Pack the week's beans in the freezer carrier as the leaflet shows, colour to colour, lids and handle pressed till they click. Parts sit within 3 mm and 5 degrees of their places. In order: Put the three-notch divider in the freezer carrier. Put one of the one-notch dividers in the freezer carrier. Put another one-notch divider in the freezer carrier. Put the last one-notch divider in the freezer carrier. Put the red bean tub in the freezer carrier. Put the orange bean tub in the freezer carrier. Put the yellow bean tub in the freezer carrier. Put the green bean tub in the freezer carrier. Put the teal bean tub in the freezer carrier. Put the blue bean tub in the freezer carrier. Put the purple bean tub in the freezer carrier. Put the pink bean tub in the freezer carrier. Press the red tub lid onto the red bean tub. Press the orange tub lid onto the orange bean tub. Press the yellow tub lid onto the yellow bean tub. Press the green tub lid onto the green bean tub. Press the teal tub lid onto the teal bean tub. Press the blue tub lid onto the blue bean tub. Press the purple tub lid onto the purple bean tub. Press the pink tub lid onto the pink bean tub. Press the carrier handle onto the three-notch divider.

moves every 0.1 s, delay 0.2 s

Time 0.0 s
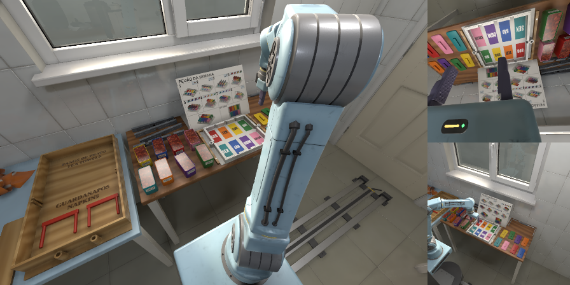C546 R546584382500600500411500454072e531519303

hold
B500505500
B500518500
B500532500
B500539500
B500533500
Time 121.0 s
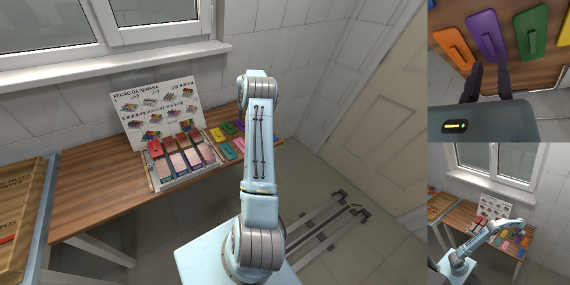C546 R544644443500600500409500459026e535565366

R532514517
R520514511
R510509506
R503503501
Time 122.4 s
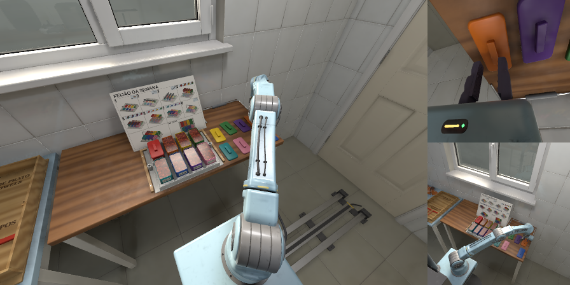C546 R561651452500600500408500460026e546585374

R499520502
R499522502
R500517502500500500495
R502511501
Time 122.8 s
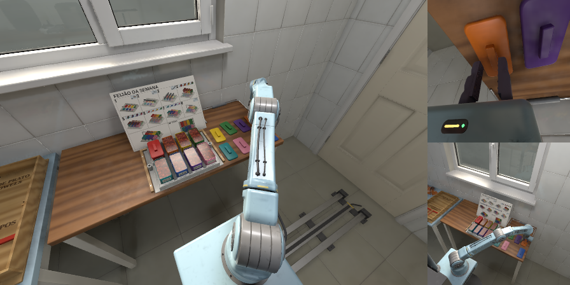C546 R561656453500600500408500460026e546587375

R502506501500500500477
R502501500
R501501501
hold
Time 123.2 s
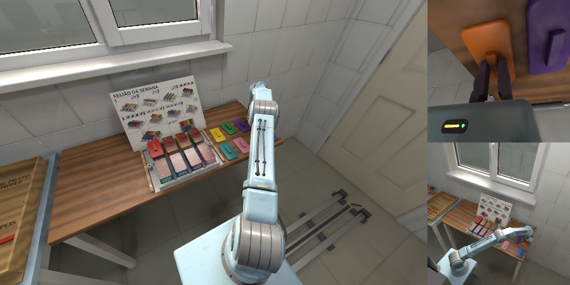C546 R561660453500600500408500460014e546591376

hold
hold
R497486498
R492471496
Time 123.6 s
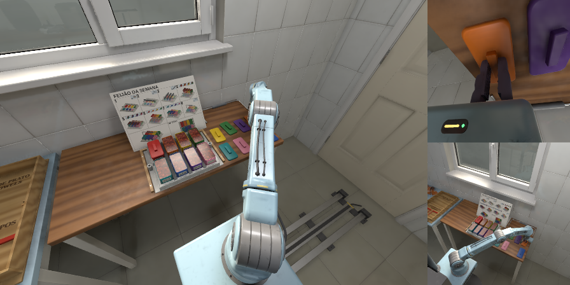C546 R561660454500600500408500460013e546591376

R481464490
R469469483
R460476478500499500500
R456482476
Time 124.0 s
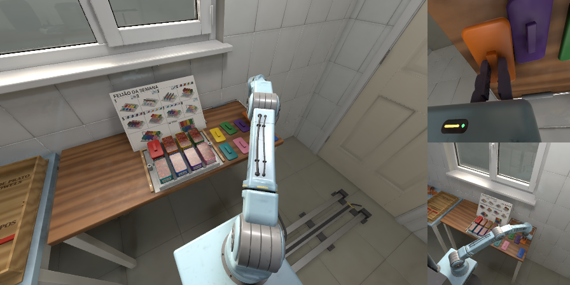C546 R556649450500600500408500460013e544582373

R454489475
R452491473
R453494474500499500500
R453495474
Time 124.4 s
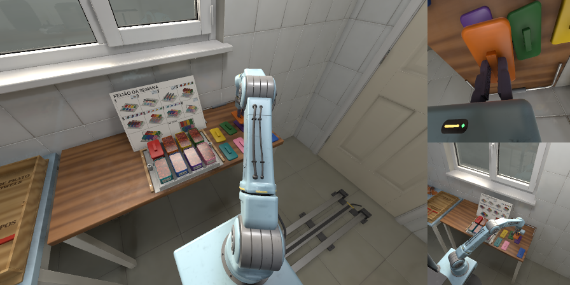C546 R536642440500600500409500459013e534563365

R452496474499499500500
R452496474
R453496475500499500500e480485485
R453496474500499500500
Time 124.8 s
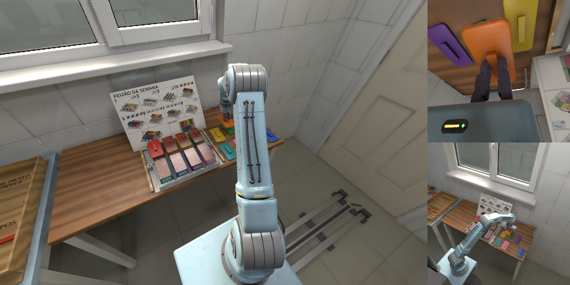C546 R515640429500600500409500458013e523553357

R453497474
R453497475500499500500
R452497474
R453497474499499500500
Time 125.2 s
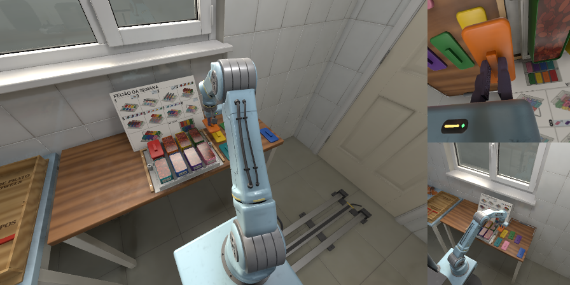C546 R495639417500600500410500457013e513547351

R452499474
R453499475500499500500
R453499475
R454500475500499500500
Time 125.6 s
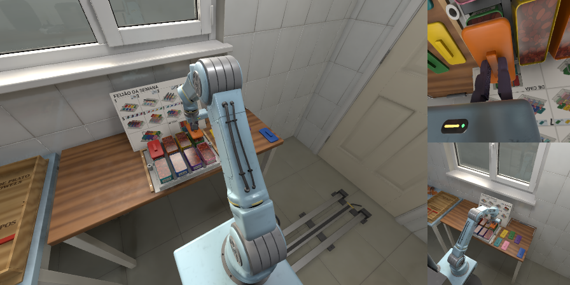C546 R474638406500600500410500456013e503544344

R456502476
R460504479
R470506484
R480508489
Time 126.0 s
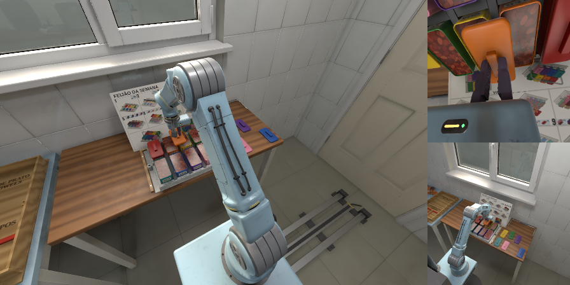C546 R454638396500600500411500455013e493543339

R491505495
R497502499500499500500
hold
hold
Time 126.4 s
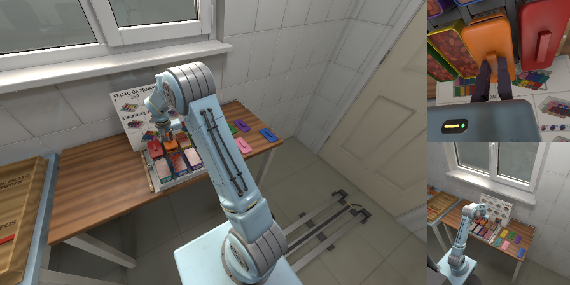C546 R446641392500600500411500455013e487545338

R501505499
R501511498
R500513498499500499500
R500512499
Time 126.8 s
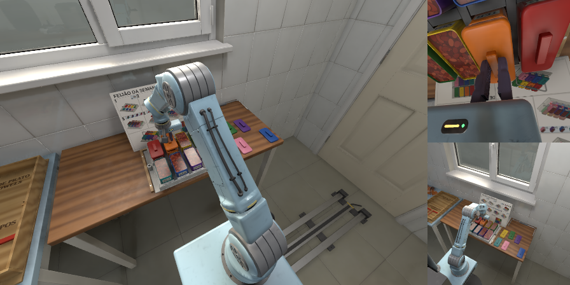C546 R446642392500600500411500454013e487545338

R500511500
R500512500
R500512500
hold
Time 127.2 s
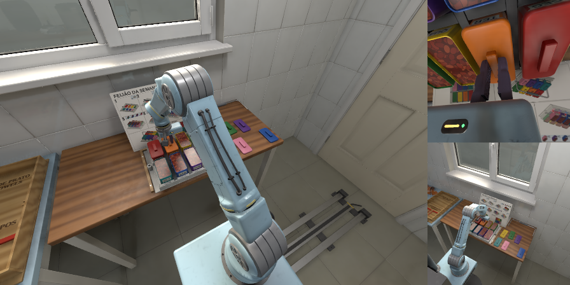C546 R446646392500600500411500454013e486547340

R500507500
R500501500
R500496500
R500493500
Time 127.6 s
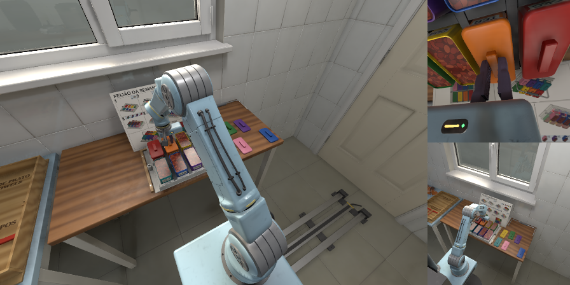C546 R446645391501600500411501454013e486547339

R501493500
R500496500
R500498500
hold
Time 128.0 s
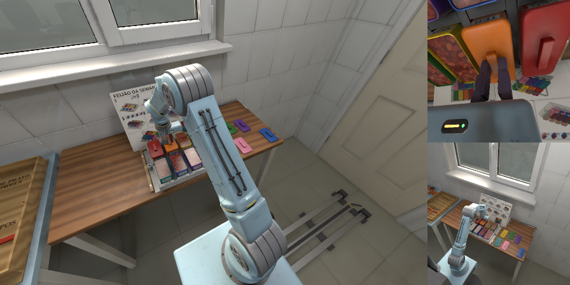C546 R447644391501600499411500454013e486546339

R500499500
R500503500
R500506500500500500510
R500504500
R500501500
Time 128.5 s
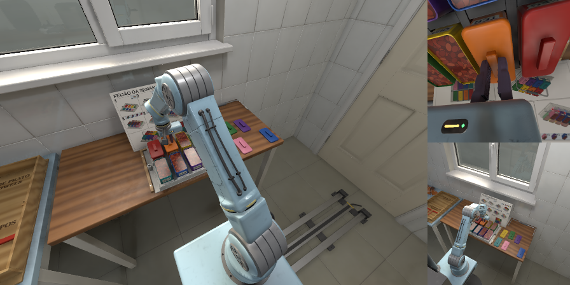C546 R446645391501600499411500454013e486547339

hold
R501499500
R504490501
R509481503501501500503
R520481509
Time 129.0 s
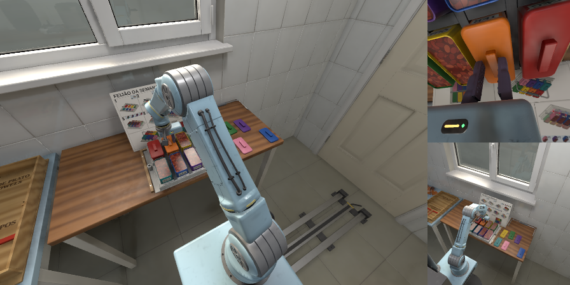C546 R446645391501600499411500454023e486547339

R531488514
R539497519499501500500
R543503521
R545507523500501500500
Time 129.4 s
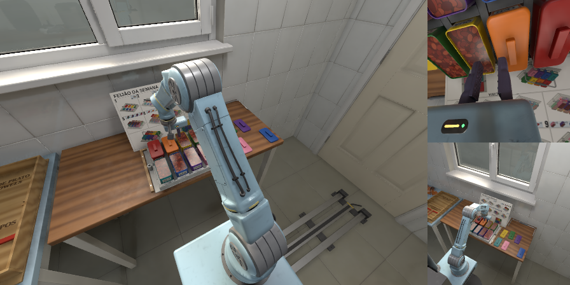C546 R455638395501600500411501455026e492543338

R544508523501502500500
R543507522
R545508523500501500500
R543508523500501501500
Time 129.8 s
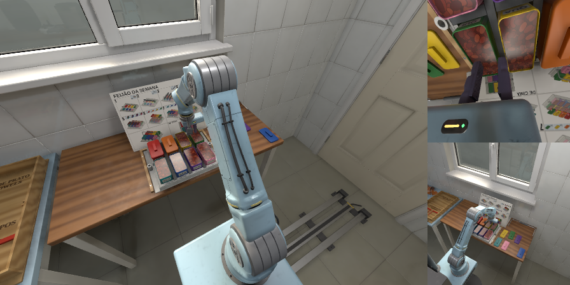C546 R474640404501600500410501457026e501543343

R542509522
R541511521500502500500
R536512519
R527514515
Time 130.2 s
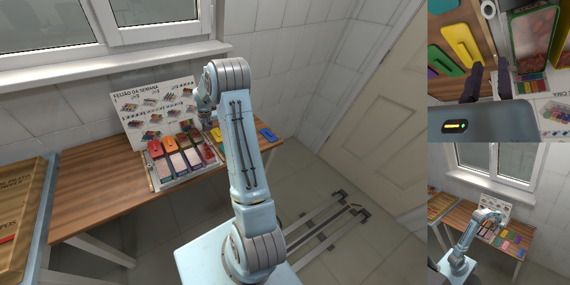C546 R493644414500600500409500458026e511547350

R519515510
R508510504
R503503501
hold
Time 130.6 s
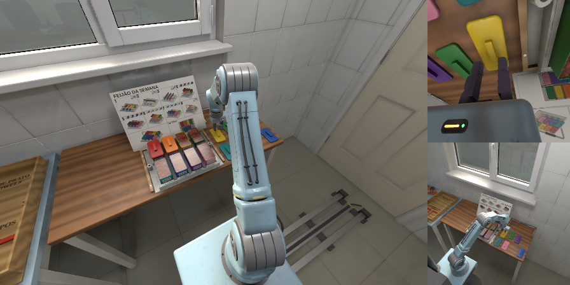C546 R505650420500600500409500459026e516552356

R500500500
hold
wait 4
R499511501500501500500
R499520502
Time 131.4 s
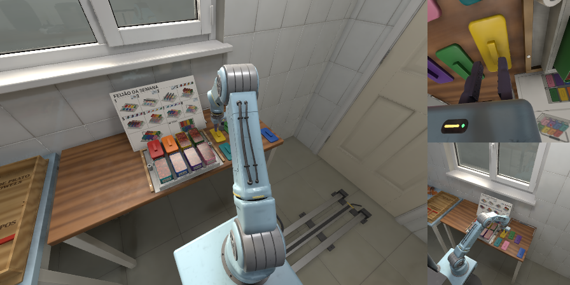C546 R506651421500600500409500459026e517552356

R499523503
R500517502501500500495
R501511502
R502505501500500500474
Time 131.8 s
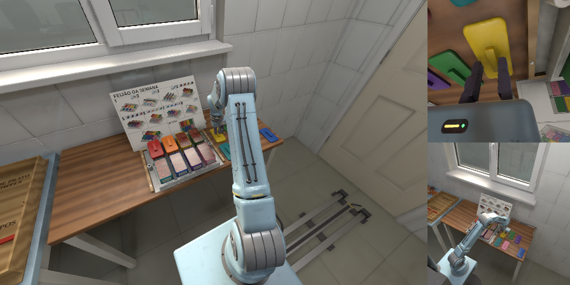C546 R506658421500600500408500460026e516556359

R502502501
hold
hold
R497488498
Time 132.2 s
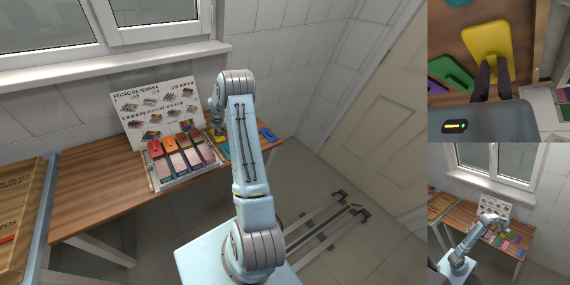C546 R506661422500600500408500460013e516558361

R491475494
R481467490500499500500
R472468488
R466470486500498500500
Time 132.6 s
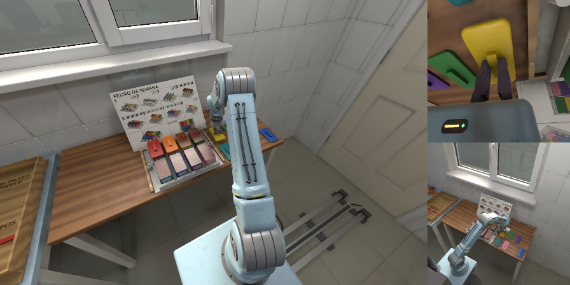C546 R505655421500600500408500460013e515554358

R465474484500498500500
R463479483499498500500
R461483481
R459488479500498500500
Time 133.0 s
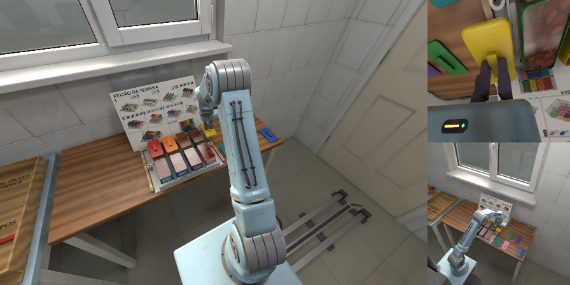C546 R491642415500600501409500458013e509546350

R460495478
R463501480500498500500
R467504481
R475508485
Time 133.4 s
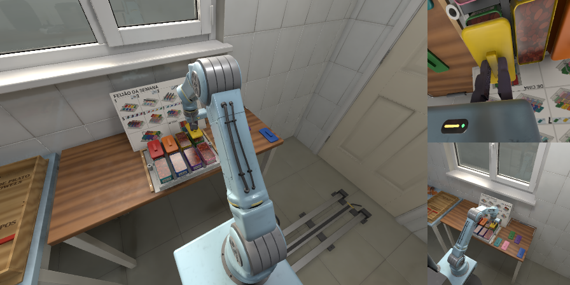C546 R474637406500600500410500456013e501543343

R484511490
R493508496
hold
R500499500500499500500
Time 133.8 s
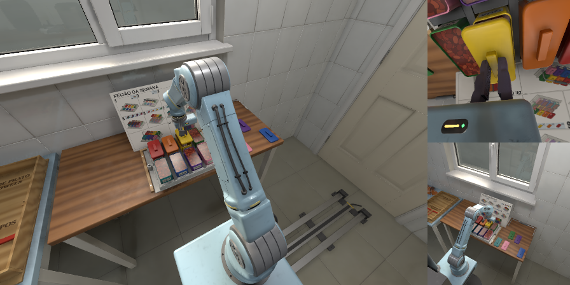C546 R463640400500600500411500455013e495544341

hold
hold
hold
hold
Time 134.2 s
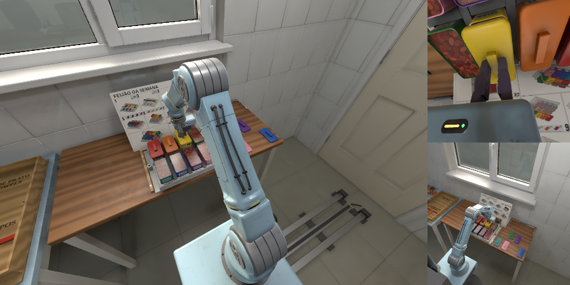C546 R462641400500600500411500454013e495544341

R500506499
R500512499
R500514499
R500513499
R500512500500501500500
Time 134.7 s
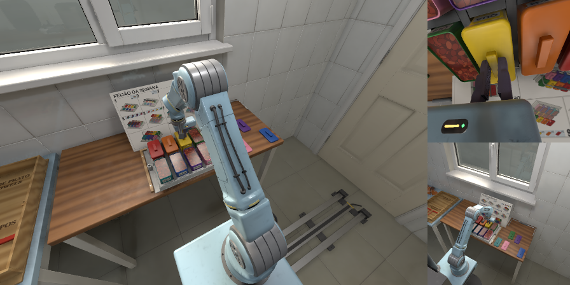C546 R462644399500600500411500454013e494545342

R501513500
R501514500
R501513500
R500508500
R500503500
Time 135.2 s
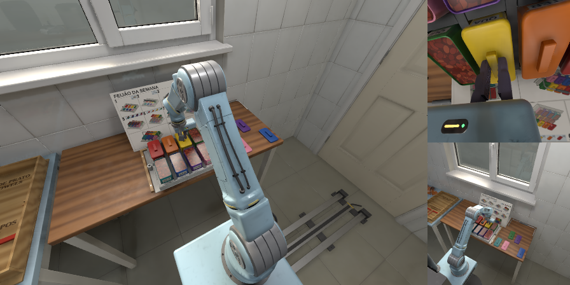C546 R462646400500600501411501454013e493546343

R501498500
R501494500
R500493501
hold
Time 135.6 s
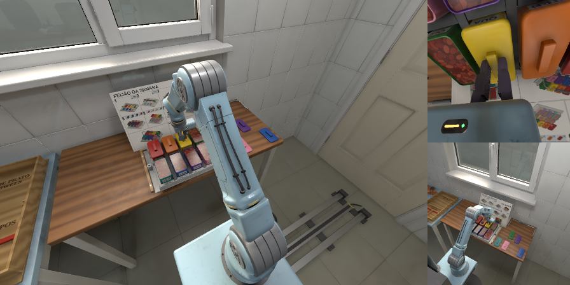C546 R462645399500600500411500454013e494546342

R500499500
hold
hold
R500503500
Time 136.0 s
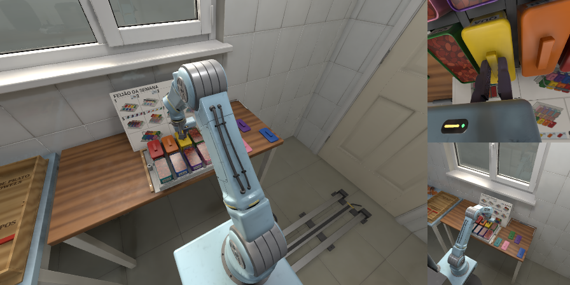C546 R462644399500600500411500455013e494545342

R500506499500500500510
R500504500500500500509
R500501500
hold
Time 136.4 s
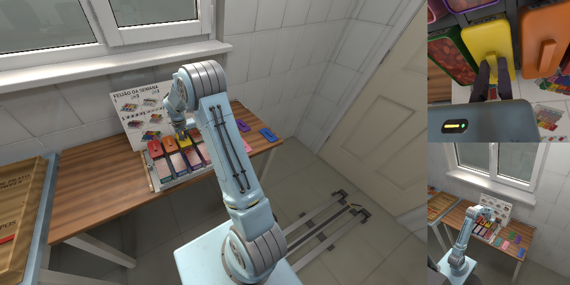C546 R462646399500600500411500455018e494546343

R501499500
R504488502
R509478506500499500504
R520479514
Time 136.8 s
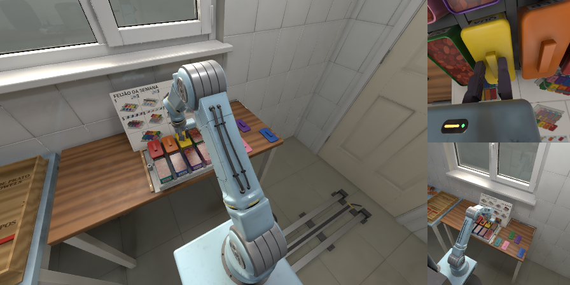C546 R462645399500600500411500455022e494546343

R531488521500499500500
R539497525500498500500
R543503527
R545506529500498500500
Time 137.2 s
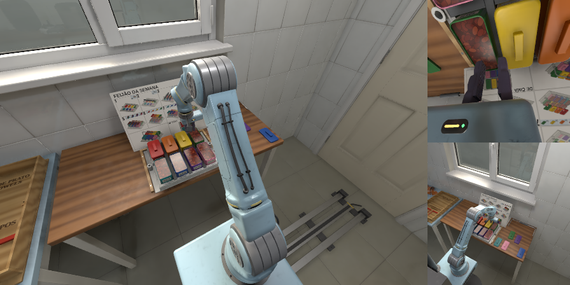C546 R472638406500600500412500453022e500543343

R544508528
R545508527500499500500
R545508526500498500500
R544508526
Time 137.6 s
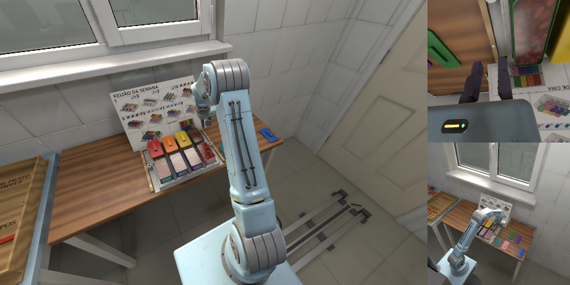C546 R492640418500600500413500451026e509547350

R544509526501499500500
R543511524501498500500
R541513522
R530516517
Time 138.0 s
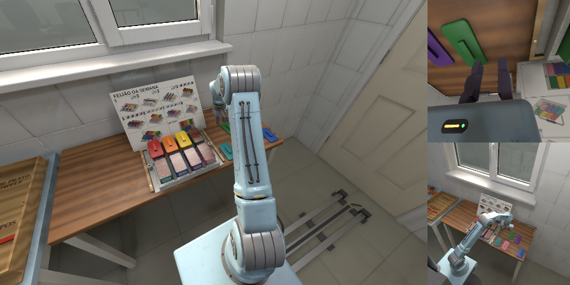C546 R511644429500600500414500449026e519553357

R518517511
R507511505
R503504501500500500500
hold
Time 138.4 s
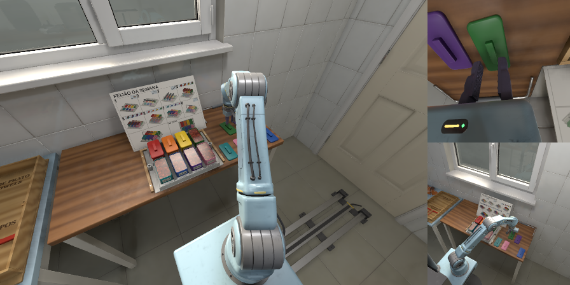C546 R523651435500600500415500448026e526561363

hold
R498510503500499500500
R498519504
R499523504500499500500
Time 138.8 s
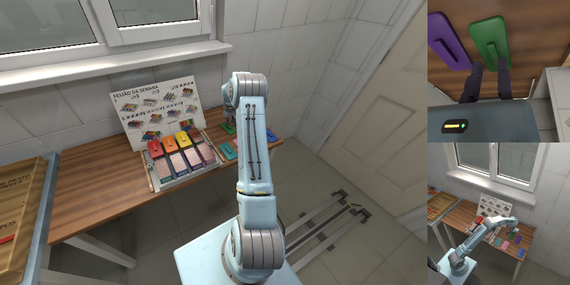C546 R523651435500600500415500448026e526561364

R500517502500499500495
R501511502
R502505502501500500476
R502502501
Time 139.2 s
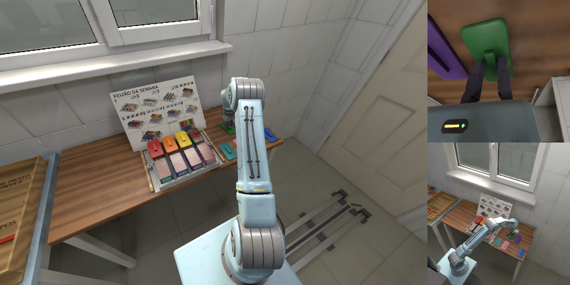C546 R522660437500600499416500446021e526567367

hold
hold
R495490496
R488479490500501500500
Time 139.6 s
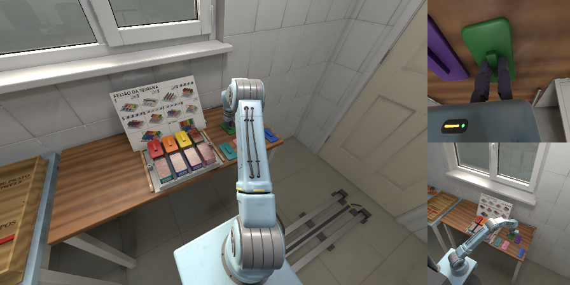C546 R523660437500600500416500446013e527567368

R477474483
R469476478499502500500
R464479475499502500500
R463481474500502500500
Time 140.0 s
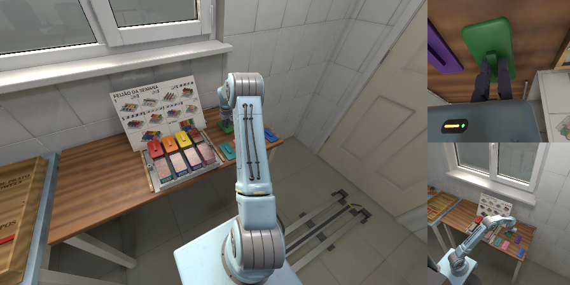C546 R516652432500600501415500447013e524561363

R462483474500502500500
R461484474499502500500
R461486475499502500500
R461488476500502500500
